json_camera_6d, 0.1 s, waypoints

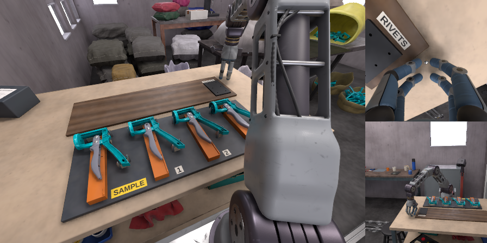R 217 -237 756, 0 73 68, 24 -66 71, 15, tips 19 -16 147, 18 15 147, -18 16 147, -18 -16 147. Base. Head -22 42. Camera 359, 0 -74 -68
{"arm": {"position": [0.217, -0.237, 0.756], "rotation": [-0.971, -0.162, 0.176, 0.239, -0.659, 0.713], "gripper": 0.015, "thumb": [0.019, -0.016, 0.147], "index": [0.018, 0.015, 0.147], "middle": [-0.018, 0.016, 0.147], "ring": [-0.018, -0.016, 0.147]}, "base": [0.000, 0.000, 0.000], "head": [-0.377, 0.742]}

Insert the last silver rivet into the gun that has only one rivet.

{"arm": {"position": [0.217, -0.236, 0.757], "rotation": [-0.972, -0.160, 0.170, 0.233, -0.662, 0.712], "gripper": 0.012, "thumb": [0.019, -0.013, 0.147], "index": [0.018, 0.011, 0.147], "middle": [-0.018, 0.013, 0.147], "ring": [-0.018, -0.013, 0.147]}, "base": [0.000, 0.001, 0.000], "head": [-0.370, 0.745]}
